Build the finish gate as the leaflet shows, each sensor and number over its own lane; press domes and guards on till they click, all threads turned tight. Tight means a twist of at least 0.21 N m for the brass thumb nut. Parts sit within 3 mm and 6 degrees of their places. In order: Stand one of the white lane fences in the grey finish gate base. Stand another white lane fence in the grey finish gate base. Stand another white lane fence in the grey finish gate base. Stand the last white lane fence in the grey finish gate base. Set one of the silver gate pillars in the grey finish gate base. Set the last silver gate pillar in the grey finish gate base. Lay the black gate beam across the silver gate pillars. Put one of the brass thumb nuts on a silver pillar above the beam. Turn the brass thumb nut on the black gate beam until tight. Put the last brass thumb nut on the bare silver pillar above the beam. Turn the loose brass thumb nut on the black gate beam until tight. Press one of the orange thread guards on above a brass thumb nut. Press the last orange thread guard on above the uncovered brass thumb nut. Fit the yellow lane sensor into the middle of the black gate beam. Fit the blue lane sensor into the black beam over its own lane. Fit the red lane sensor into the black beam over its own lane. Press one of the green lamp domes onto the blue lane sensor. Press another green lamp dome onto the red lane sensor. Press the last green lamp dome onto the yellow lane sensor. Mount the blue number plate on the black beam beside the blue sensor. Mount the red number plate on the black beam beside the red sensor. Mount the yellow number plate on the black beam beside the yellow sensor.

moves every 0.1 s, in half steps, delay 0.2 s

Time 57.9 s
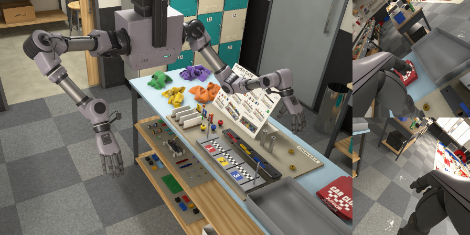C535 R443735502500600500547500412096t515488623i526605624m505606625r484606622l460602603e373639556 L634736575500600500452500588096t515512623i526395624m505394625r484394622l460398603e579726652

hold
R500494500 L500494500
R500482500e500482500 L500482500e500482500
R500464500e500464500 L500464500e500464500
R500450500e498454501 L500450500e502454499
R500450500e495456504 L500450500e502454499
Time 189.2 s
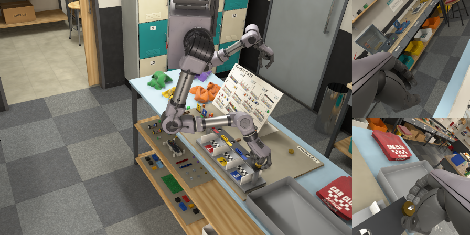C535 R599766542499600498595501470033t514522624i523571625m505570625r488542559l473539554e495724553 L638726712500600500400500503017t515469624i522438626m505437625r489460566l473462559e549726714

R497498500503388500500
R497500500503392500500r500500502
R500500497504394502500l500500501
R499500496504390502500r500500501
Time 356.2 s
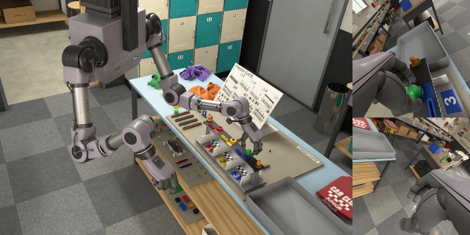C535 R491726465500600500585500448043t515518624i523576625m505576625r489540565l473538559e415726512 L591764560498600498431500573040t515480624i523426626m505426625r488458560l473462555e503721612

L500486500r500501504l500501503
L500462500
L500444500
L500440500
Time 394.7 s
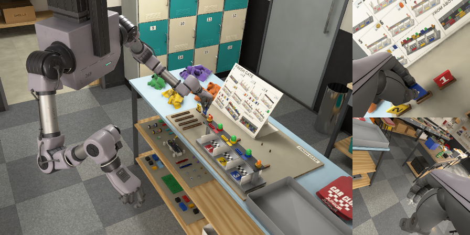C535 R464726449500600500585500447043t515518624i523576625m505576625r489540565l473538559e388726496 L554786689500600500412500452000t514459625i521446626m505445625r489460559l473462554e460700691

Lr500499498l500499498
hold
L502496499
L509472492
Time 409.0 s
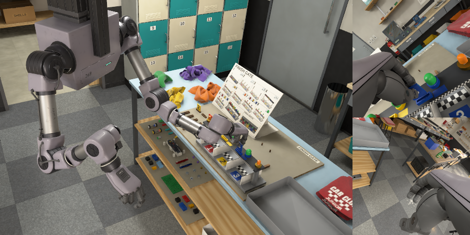C535 R464726449500600500585500447043t515518624i523576625m505576625r489540565l473538559e388726496 L580758564516597517416522450000t514460625i521447626m505445625r488457556l472460551e482713586

L500508500
hold
hold
hold
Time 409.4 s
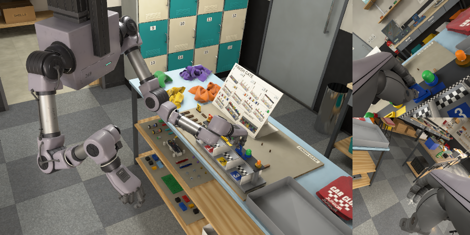C535 R464726449500600500585500447043t515518624i523576625m505576625r489540565l473538559e388726496 L580760564515597516416522450000t514460625i521446626m505445625r488457556l472460551e482713586

L503500500498500504500
L506500500494500508500
L508500503489500509500
L505502506484500509500
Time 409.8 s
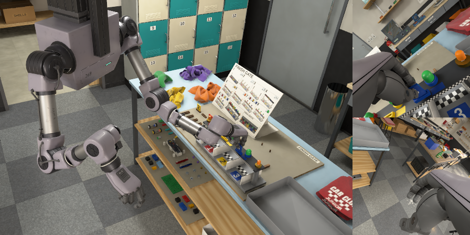C535 R464726449500600500585500447043t515518624i523576625m505576625r489540565l473538559e388726496 L581760564513598515416519450000t514460625i521447626m505445625r488457556l472460551e483712586

L503504510480500507500
L501506510481500506500
hold
L501500502496500501500
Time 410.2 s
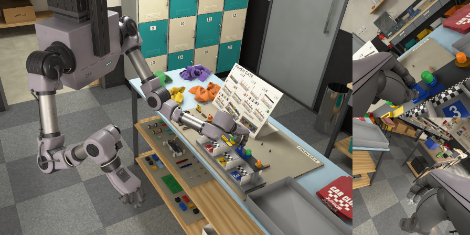C535 R464726449500600500585500447043t515518624i523576625m505576625r489540565l473538559e388726496 L581761565507600501415507448000t514460625i521447626m505445625r488457556l472460551e484714589

hold
hold
hold
hold
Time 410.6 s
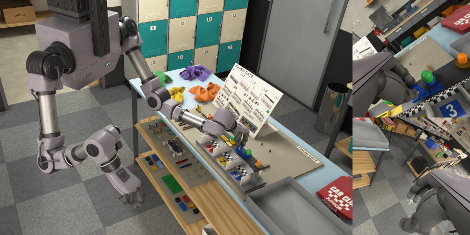C535 R464726449500600500585500447043t515518624i523576625m505576625r489540565l473538559e388726496 L581761566507600499415506448000t514460625i521447626m505445625r488457556l472460551e484714590

hold
L500506500
L500510500
hold
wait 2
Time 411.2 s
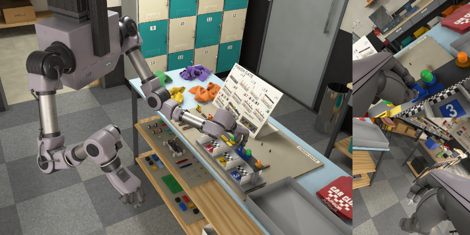C535 R464726449500600500585500447043t515518624i523576625m505576625r489540565l473538559e388726496 L582762565507600499415506448000t514460625i521447626m505445625r488457556l472460551e484714590

Lt502491497i499507498m500503499
Lt500501500i500501500m500501500
Li500499500m500499500
hold
Lt500500499i500499500m500499500
Lt500501500i500499500m500498500
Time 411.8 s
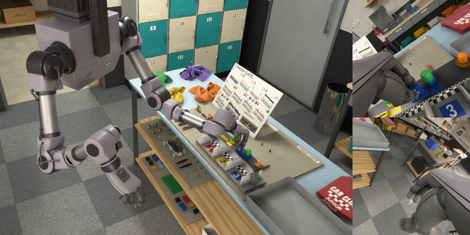C535 R464726449500600500585500447043t515518624i523576625m505576625r489540565l473538559e388726496 L582762565507600499415506448002t514462625i521445626m505444625r488457556l472460551e484714590

Lt500505500i501495500m500495500
Lt501509500i501491499m500491500r500502505l500501504
L500500500t501507500m500493500r500501505l501503505
Li500496499m500497500r500501505l501502506
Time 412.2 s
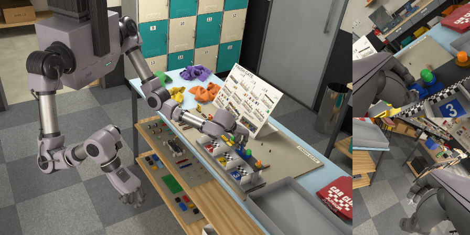C535 R464726449500600500585500447043t515518624i523576625m505576625r489540565l473538559e388726496 L581762566507600499415506448012t514466625i522440626m505439625r488458557l472460551e484714590

Lt500501500i500499500m500501500r500501505l500501505
Lr500501505
L500486500l500500502
L500458500
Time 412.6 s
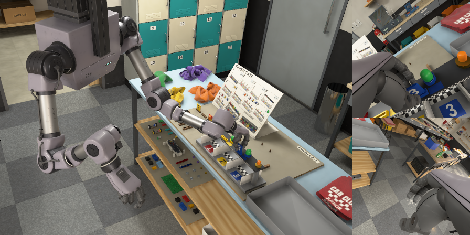C535 R464726449500600500585500447043t515518624i523576625m505576625r489540565l473538559e388726496 L581762566507600500415506448019t515470625i522436625m505437625r489460565l473462559e484714590

L503442513
L507450536
L514476565501500502500
L520506588
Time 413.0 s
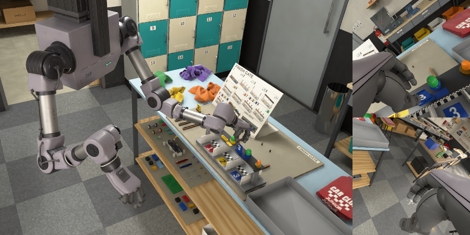C535 R464726449500600500585500447043t515518624i523576625m505576625r489540565l473538559e388726496 L582752571507600499415506448019t515470625i522436625m505437625r489460566l473462559e484715592

L522524602500502503500
L519532608
L516532608501502502500
L511532604
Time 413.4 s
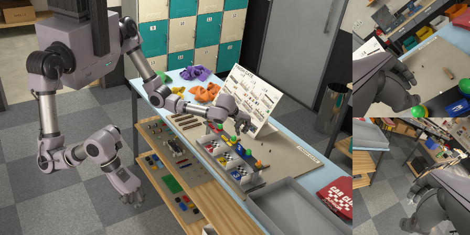C535 R464726450500600500585500447043t515518624i523576625m505576625r489540565l473538559e388726496 L587757593505600499414504449019t515470625i522436625m505437625r489460566l473462559e486719607

L505532610501500502500
L498532608500500503500
L492534607500502503500
L485532605
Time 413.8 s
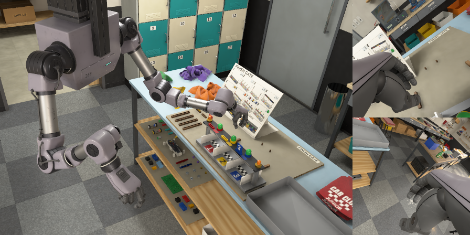C535 R464726449500600500585500447043t515518624i523576625m505576625r489540565l473538559e388726496 L587764616503600500414503450019t515470625i522436625m505437625r489460566l473462559e486722625

L479532605
L473532600498502501500
L464534602500502503500
L460532598
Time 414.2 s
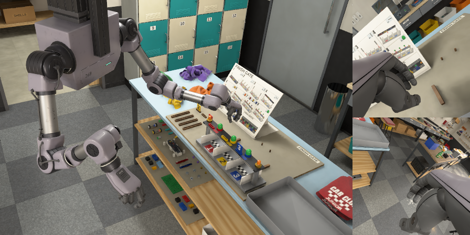C535 R464726449500600500585500447043t515518624i523576625m505576625r489540565l473538559e388726496 L583770635503600499413502451019t515470625i522436625m505437625r489460566l473462559e480722646

L454532597
L449532594500502503500
L445532592
L444530591
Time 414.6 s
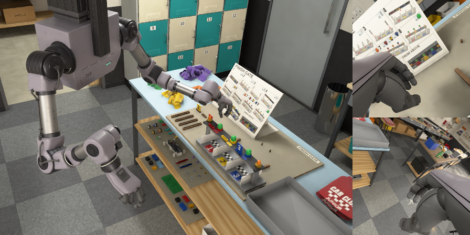C535 R464726449500600500585500447043t515518624i523576625m505576625r489540565l473538559e388726496 L571778659501600500412501452019t515470625i522436625m505437625r489460566l473462559e471717666

L452532579
L463536561501502502500
L479526534
L490514513
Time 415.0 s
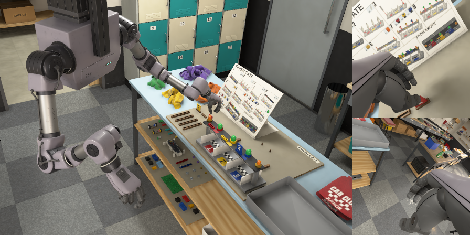C535 R464726450500600500585500447043t515518624i523576625m505576625r489540565l473538559e388726496 L562784673500600500412500452019t515470625i522436625m505437625r489460566l473462559e464710679

hold
hold
hold
L500518500
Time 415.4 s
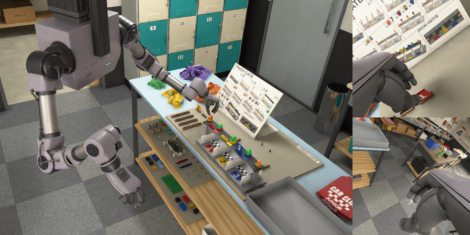C535 R464726449500600500585500447043t515518624i523576625m505576625r489540565l473538559e388726496 L561786674500600500412500453019t515470625i522436625m505437625r489460566l473462559e463710680

L500534500
L499540498
L500536500
L500522500
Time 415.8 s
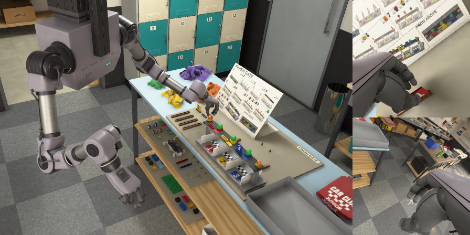C535 R464726449500600500585500447043t515518624i523576625m505576625r489540565l473538559e388726496 L561792675500600500412500453019t515470625i522436625m505437625r489460566l473462559e464713675

L499510498
L500500500500500500500
hold
hold
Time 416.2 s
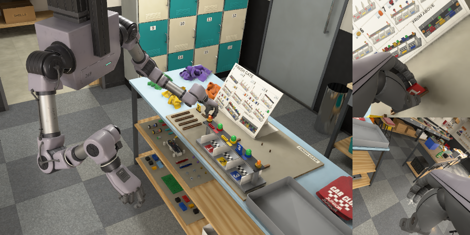C535 R464726449500600500585500447043t515518624i523576625m505576625r489540565l473538559e388726496 L561795674500600500412500453019t515470625i522436625m505437625r489460566l473462559e464715673

Lt500498500i500502500m500501500
Lt500494500i500505500m500504500
Li500505500m500504500
Lt500495500i499506500m500505500
Lt500495500i499506500m500505500
Lt500495500i499506500m500505500
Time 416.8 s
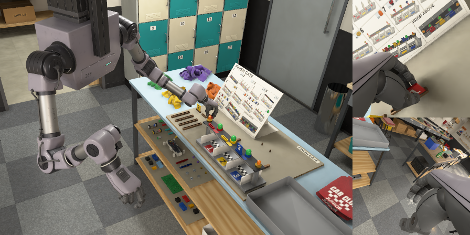C535 R464726449500600500585500447043t515518624i523576625m505576625r489540565l473538559e388726496 L561794674500600500412500453008t515464625i521442626m505441625r489460566l473462559e464715673

Lt500495500i499506500m500505500
Lt500499499i500501499m500505500
Lt501494498i500504498m500501499
Lt501486495i500506497m500503497r500500498l500500498
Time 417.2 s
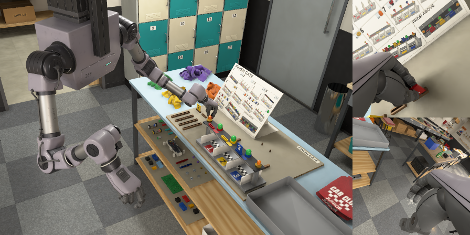C535 R464726449500600500585500447043t515518624i523576625m505576625r489540565l473538559e388726496 L561794674500600500412500453001t515462625i521446626m505446626r489460566l473462559e464715673

Lt502480493i499509497m500505496r500500497
Lt502481493i499510496m500507496l500500497
L500498500i499511496r500500497
L500482500r500500497l500500498
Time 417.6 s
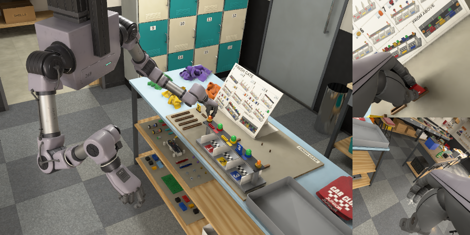C535 R464726449500600500585500447043t515518624i523576625m505576625r489540565l473538559e388726496 L561794674500600500412500453000t515460624i521446626m505445625r489460563l473462557e464715673

L501466502l500500498
L501458502r500500497l500500498
L498462501
L500476500r500499497l500499498
